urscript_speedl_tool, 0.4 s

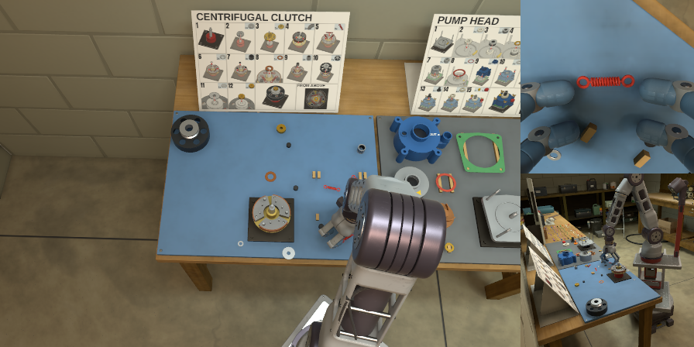R 223 1189 354, 0 100 0, -84 0 -54, 46, tips 18 -31 131, 18 31 130, -18 31 131, -18 -31 131. Base. Camera 1199, 0 92 40, 100 0 0

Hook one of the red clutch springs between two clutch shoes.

speedl(in_tool([0.000, 0.001, 0.029, 0.00, 0.00, 0.00]), a=5)
rq_move(161)
set_thumb([0.000, 0.000, 0.000])
set_index([0.000, 0.000, 0.000])
set_middle([0.000, 0.000, 0.000])
set_ring([0.000, 0.000, 0.000])
set_base([0.000, 0.000, 0.000])
